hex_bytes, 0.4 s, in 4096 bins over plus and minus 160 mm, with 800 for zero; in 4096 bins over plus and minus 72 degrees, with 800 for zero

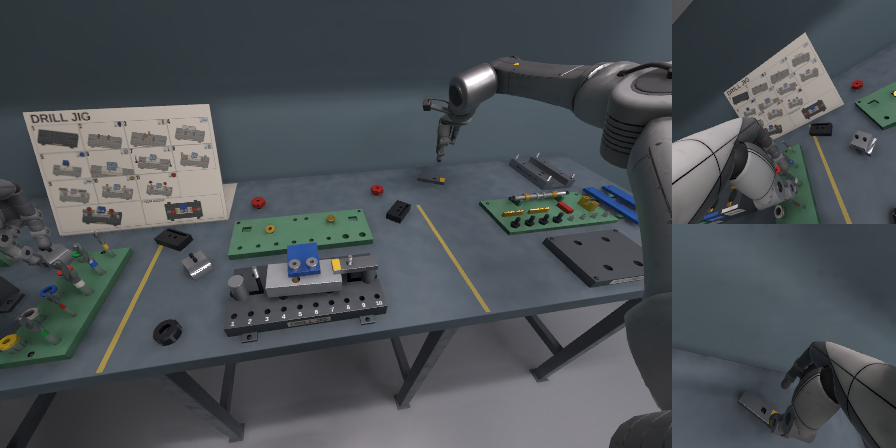R 320 356 741, 0 100 -1, 29 1 96, 23, tips 14 23 134, 16 78 136, 7 47 80, -11 44 71. L -438 273 258, 0 100 0, 38 0 -93, 6, tips 16 -34 134, 17 -67 135, 7 -47 80, -11 -43 71. Base. Head -9 41. Camera 465, 0 66 75, 100 0 0

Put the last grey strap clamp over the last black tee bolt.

7DE878AA280680584BC70800800800800800800800800800800800800800800800800800800F04800800800800800800800800800800800800800800800800800
